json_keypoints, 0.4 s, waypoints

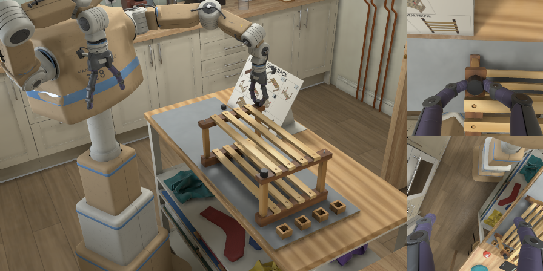R 284 -199 526, 0 0 -100, 0 100 0, 126, tips 0 -74 146, 0 74 147. L 479 459 238, 0 0 -100, 90 -43 0, 21, tips 0 19 145, 0 -18 146. Base. Camera 1249 -1102 1161, -48 70 -53, 84 53 -5
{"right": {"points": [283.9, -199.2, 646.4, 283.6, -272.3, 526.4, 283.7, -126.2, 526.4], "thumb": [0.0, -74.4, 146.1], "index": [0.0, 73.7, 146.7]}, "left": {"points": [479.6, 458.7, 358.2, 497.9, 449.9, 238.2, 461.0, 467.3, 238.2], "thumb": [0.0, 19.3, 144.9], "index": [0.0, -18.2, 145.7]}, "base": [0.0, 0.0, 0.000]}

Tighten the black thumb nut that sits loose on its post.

{"right": {"points": [283.5, -199.9, 646.4, 283.4, -272.8, 526.4, 283.6, -126.7, 526.5], "index": [0.0, 73.6, 146.8]}, "left": {"points": [479.3, 459.2, 358.7, 482.4, 446.7, 238.7, 475.6, 471.6, 238.7], "thumb": [0.0, -0.8, 135.9], "index": [0.0, 11.8, 130.7]}, "base": [0.5, -0.3, -0.001]}
